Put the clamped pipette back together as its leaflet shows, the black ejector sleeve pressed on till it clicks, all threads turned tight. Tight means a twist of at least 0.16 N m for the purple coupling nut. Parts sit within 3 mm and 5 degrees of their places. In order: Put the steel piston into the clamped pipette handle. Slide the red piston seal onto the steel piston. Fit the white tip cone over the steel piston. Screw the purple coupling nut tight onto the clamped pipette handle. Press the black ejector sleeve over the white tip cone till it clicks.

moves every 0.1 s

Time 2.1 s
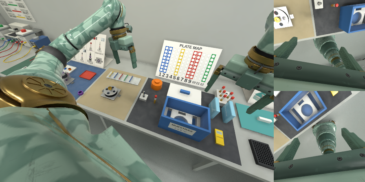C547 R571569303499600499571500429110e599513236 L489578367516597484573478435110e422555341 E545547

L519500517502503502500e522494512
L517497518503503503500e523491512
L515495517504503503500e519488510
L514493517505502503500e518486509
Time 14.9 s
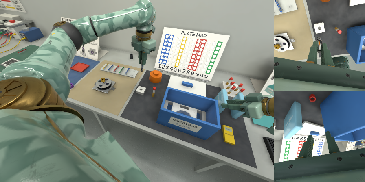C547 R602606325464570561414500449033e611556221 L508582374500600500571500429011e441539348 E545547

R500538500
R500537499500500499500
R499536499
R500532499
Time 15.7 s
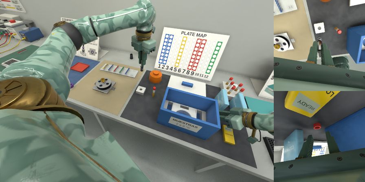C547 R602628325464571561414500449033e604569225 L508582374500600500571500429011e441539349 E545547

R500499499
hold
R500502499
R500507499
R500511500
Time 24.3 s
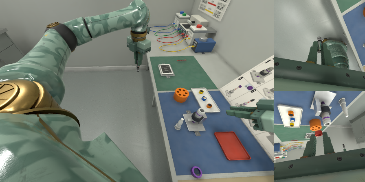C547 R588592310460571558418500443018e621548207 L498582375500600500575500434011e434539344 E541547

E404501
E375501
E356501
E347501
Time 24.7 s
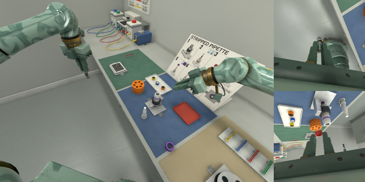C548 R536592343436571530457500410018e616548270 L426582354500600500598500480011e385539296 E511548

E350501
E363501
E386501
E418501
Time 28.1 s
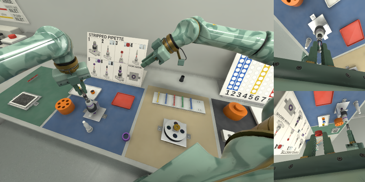C548 R508574357430571514481500402018e608539314 L441590329500600500588500547011e406538267 E472548

hold
L499499499
L499499499
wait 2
L500505501
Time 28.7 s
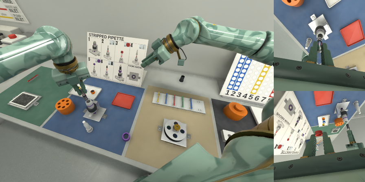C548 R508574357430571514481500402018e608539314 L441590329500600500588500547011e405538267 E472548

L501511503
L501513502
L501512501
L501513499
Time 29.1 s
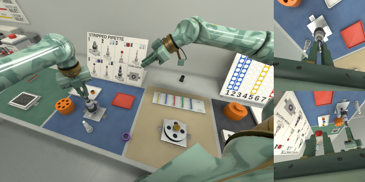C548 R508574357430571514481500402018e608539314 L441596330500600500588500547011e406542267 E472548

L500514499
L500514499
L500512500
L500507499
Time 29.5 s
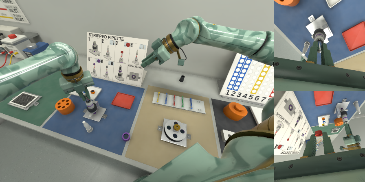C548 R508574357430571514481500402018e608539314 L441601330500600500588500547011e407545267 E472548

L500502499
hold
hold
L500501500500500500516
hold
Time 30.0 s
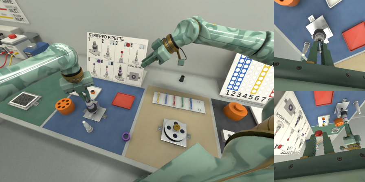C548 R508574357430571514481500402018e608539314 L441601330500600500588500547012e406546267 E472548

hold
L501499499
L500492499
L499481499
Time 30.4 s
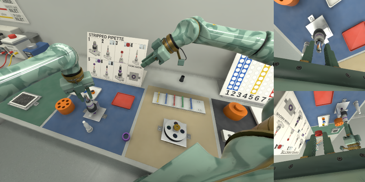C548 R508574357430571514481500402018e608539314 L441601330500600500588500547027e406545267 E472548

L493472498500498500500
L482466494500496500500
L468469489500493500500
L458479484500490500500e472489478
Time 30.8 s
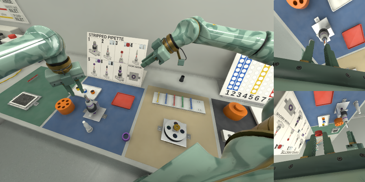C548 R507574357430570514481500402018e608539314 L434588328500600501586500552027e401537263 E472548

L452487482499488500500e472495476
L450490482499488500500
L450490482500488500500
L451490482500488500500
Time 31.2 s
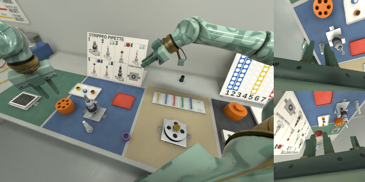C548 R508574357430570514481500402018e608539314 L413583320500600501575499566027e389535252 E472548

L451490482499488501500
L449490482499488501500
L451491482500488500500
L453491483500489500500
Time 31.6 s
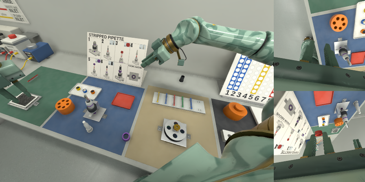C548 R508574357430570514481500402018e608539314 L392579313500600500562500578027e381532242 E472548

L459492485500490500500
L470493489500493501500
L482496493500496501500
L492498497
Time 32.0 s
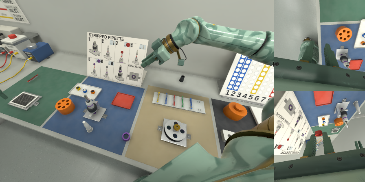C548 R508574357430571514481500402018e608539314 L379577308500600501554500584027e378531236 E472548

L498499499499499500500
hold
hold
R490501495
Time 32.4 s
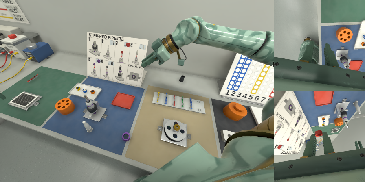C548 R508574357430571514481500402018e608539314 L378577308500600500553500585027e378531236 E472548

R478503490
R465505486
R457506483e473499521
R453507480
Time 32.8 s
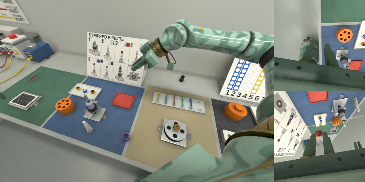C548 R494576352431571513481500402018e600540321 L378577308500600500553500585027e378531236 E472548

R452507479
R452507479500500500500
R453507480
R453507480
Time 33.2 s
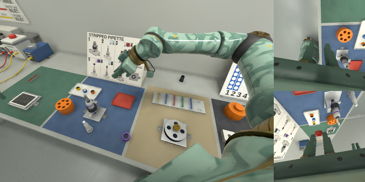C548 R474579344431571514481500402018e584541330 L378576308500600500553500585027e378531236 E472548

R452507480e454502514
R452507480e452502511
R452507480e451504508
R455507480e453505505
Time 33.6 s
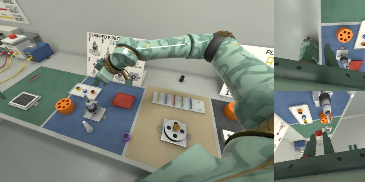C548 R453583336431571513481500402018e563543335 L378577308500600500553500585027e378531236 E472548

R459507482
R472511488
R486513494
R496509498
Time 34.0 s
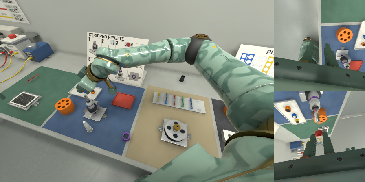C548 R441587330431571514481500402018e550545335 L378576308500600500553500585027e379531236 E472548

R500503500
hold
hold
R503504498
R505508497
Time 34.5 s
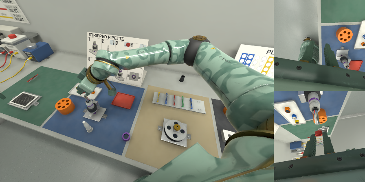C548 R441589330431571514481500402018e550546335 L378576308500600500553500585027e378531236 E472548

R504510497
R502511499
R501516500
R500521500
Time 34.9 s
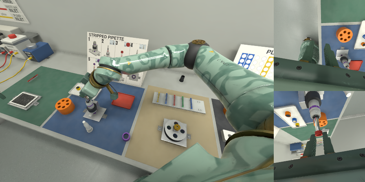C548 R442594329431571514481500402018e550550335 L378576308500600500553500585027e378531236 E472548

R500523500
R501521499500499500500
R501512499
hold
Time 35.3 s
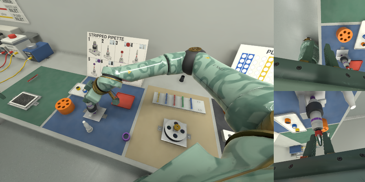C548 R442602329430571513481500402018e550555334 L378576307500600500553500585027e378531236 E472548

hold
hold
R500499499500500500516
hold
hold
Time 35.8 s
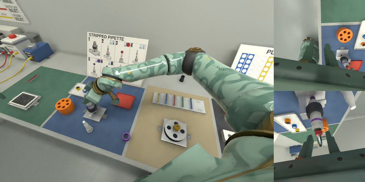C548 R441602329431571513481500402034e550555334 L378576308500600500553500585027e378531236 E472548

hold
R500493500 L506501499500503500500
R500481500 L516505499501507500500
R506469503500499499500e506476504 L528509499501511500504
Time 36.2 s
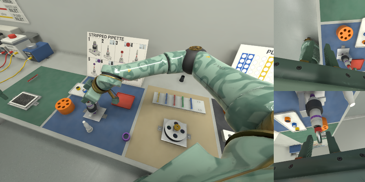C548 R441599329430571513481500402034e550553334 L381577307500600500557500582027e378532236 E472548

R517462507500496497500 L537512498500515500500
R530469513500492495500 L544513498500518500500
R542486518499489492500 L547515498500520500500
R550499522499487490503 L547514498500520499505
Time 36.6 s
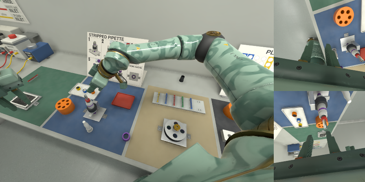C548 R453588334435576506492501400034e560542335 L398583307499600501576500566031e379535238 E472548

R553504523499486490500 L546515498499519499500e507513513
R554505523500485490504 L546514498500519499500
R554505524501486489500 L546514498500519499500
R553505524501486489504 L546514498500519500500
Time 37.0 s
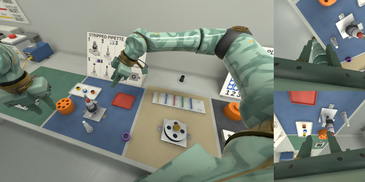C548 R475589344446584494512501401038e575538333 L418590306500600500591500541036e382540244 E472548

R554505524502485489500 L546515498500519500500
R554505524502485490500 L544519498500518499500
R554505524503486490500 L540524498500517499500
R555505525504486489500 L530527498500513499500
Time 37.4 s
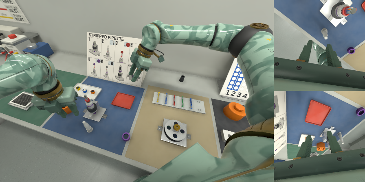C548 R497591354461591487533501406040e584536330 L436598306500600500599500515036e389546252 E472548

R555505525504486489500 L515526498500506500500e508523505
R554505525504486490503 L505519499
R554505525505486490500 L501509499
R556504526505485490500
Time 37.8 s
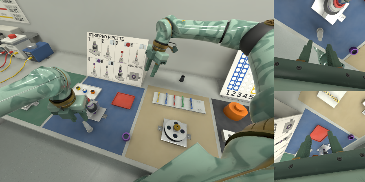C548 R520593365476596486552501414043e589533327 L441606306500600500600500510036e391552253 E472548

R556504527506485491500
R554504526506486491500e508493495
R554504526507486491500
R555503527507485491500
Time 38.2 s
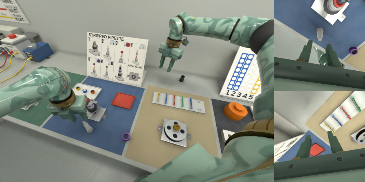C548 R542595376489599491568501427043e593531325 L441607305500600500599500510036e391552253 E472548

R556504527508485492500
R554504527508485492500
R554503528509485492500
R551507527509485493500
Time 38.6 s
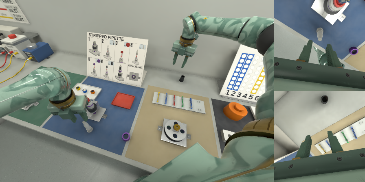C548 R565596388500600502583501444043e597531323 L440607305500600500599500510036e391552253 E472548

R548515525509485494500
R537528519508489495500
R521541510505494497500
R508544504502497498500
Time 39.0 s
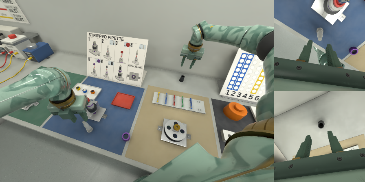C548 R580607396505599512591501458043e598536322 L440607305500600500599500510036e391552253 E472548

R502536501
R500522500
R500509499
hold
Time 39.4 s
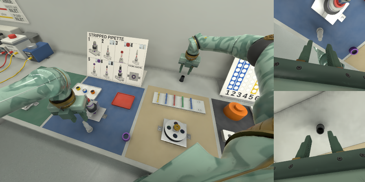C548 R580618396506599512591500459043e596541323 L440607305500600500599500510036e391552253 E472548

hold
hold
L500512502
L500524504
